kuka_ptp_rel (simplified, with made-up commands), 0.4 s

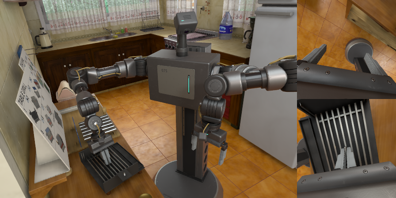R joints 94 35 -109 102 -53 2 -96, 545 -171 63, 11 33 -94, 95 -30 0, 5. L joints 122 45 -112 132 -73 14 -18, 422 279 204, 5 -4 -100, -23 -97 3, 110. Torso joints 683. Base. Camera 1051 471 785, -73 -52 -45, -55 83 -8

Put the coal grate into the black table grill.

R: PTP_REL {A1 -0.19, A2 -0.20, A3 -0.05, A4 -0.39, A5 0.04, A6 0.09, A7 -0.18}
R: GRIP(25.3)
L: PTP_REL {A1 -0.05, A2 -0.10, A3 -0.01, A4 -0.15, A5 0.00, A6 0.03, A7 -0.06}
